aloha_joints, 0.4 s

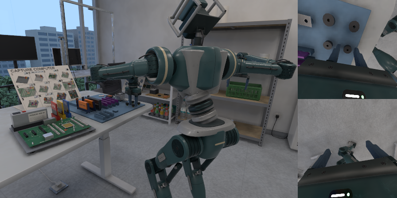R joints 95 135 -82 131 -85 100 -118, 140 -498 167, 1 1 -100, -91 -42 -1, 110. L joints 75 48 -89 110 77 -83 2, 421 193 31, 0 0 -100, -87 -49 0, 42. Torso joints 309. Base. Camera -676 610 413, 86 -42 -28, -44 -90 3
[1.309, 0.845, -1.559, 1.916, 1.340, -1.453, 0.030, 0.38, 1.650, 2.359, -1.439, 2.294, -1.479, 1.737, -2.064, 1.00, 0.309, 0.000, 0.000, 0.000]

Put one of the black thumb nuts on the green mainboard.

[1.309, 0.845, -1.558, 1.917, 1.340, -1.453, 0.031, 0.01, 1.650, 2.359, -1.439, 2.294, -1.480, 1.737, -2.064, 1.00, 0.309, 0.000, 0.000, 0.000]
